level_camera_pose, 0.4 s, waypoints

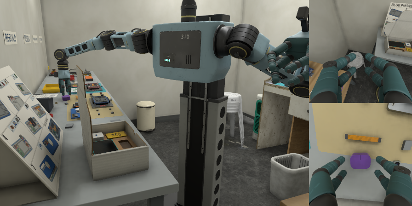R -537 298 1379, 0 100 -1, 48 -1 -88, 69, tips 18 -43 131, 19 42 131, -19 43 131, -19 -42 131. L 286 70 520, -68 57 -46, -56 0 83, 20, tips 19 18 131, 19 -18 131, -19 -18 131, -19 18 131. Base. Camera 1166, 0 26 97, 100 0 0
R366574595500600499548499412069t500500500i500500500m500500500r500500500 L572518380432557454444500583020t500500500i500500500m500500500r500500500 B500500500

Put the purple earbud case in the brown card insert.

R366581595500600499548500413069 Lt500500499
